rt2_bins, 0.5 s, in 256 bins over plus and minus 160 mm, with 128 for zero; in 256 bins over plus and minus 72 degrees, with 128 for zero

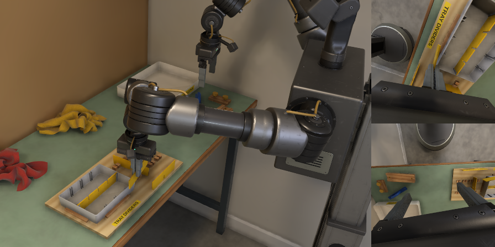R 436 -130 308, 0 0 -100, 0 100 0, 110. L 539 221 107, 0 0 -100, 100 2 0, 2. Camera 79 1191 990, 26 -80 -54, -94 -34 6

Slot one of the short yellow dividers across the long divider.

0 128 128 128 128 128 128 0 163 168 128 128 128 191 255
